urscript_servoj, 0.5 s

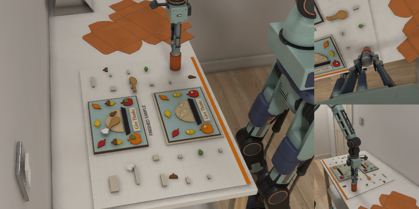R joints 17 40 -25 114 30 32 -63, 381 -267 112, 0 1 -100, -1 -100 -1, 30. Torso joints 440. Base. Camera 711 1060 1018, -14 -74 -66, -98 20 -1
servoj([0.3014, 0.6901, -0.4306, 1.9975, 0.5310, 0.5671, -1.0911])
rq_move(199)
set_torso([0.440])
set_base([0.000, 0.000, 0.0000])

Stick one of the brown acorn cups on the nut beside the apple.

rq_move(171)
